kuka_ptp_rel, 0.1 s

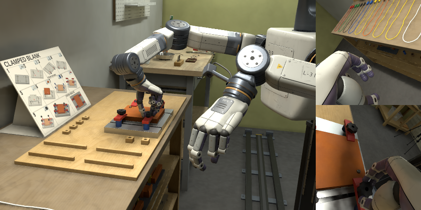R joints 99 19 -111 70 117 -113 -160, 528 -161 88, -2 -2 -100, -87 -48 3, 25, tips 15 28 124, 24 68 125, 6 67 125, -10 41 58, -21 41 52. L joints 87 81 -78 120 58 -85 71, 504 413 166, 4 0 -100, -85 -53 -4, 32, tips 15 -23 124, 23 -70 126, 6 -70 125, -10 -40 66, -22 -39 59. Torso joints 667. Base. Camera 752 1081 494, -20 -94 -29, -98 20 3

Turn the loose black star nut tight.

R: PTP_REL {A1 0.04, A2 1.97, A3 -0.15, A4 -1.06, A5 5.43, A6 3.23, A7 9.52}
R: GRIP(10.3)
R: SET_thumb({thumb_x 0.1, thumb_y -1.0, thumb_z 1.0})
R: SET_index({index_x 1.0, index_y 0.4, index_z -0.8})
R: SET_middle({middle_x -0.1, middle_y 1.0, middle_z 0.2})
L: PTP_REL {A1 0.16, A2 0.09, A3 0.12, A4 -0.04, A5 0.21, A6 -0.09, A7 -0.19}
L: GRIP(31.7)
SET_torso({t1 -1.7})
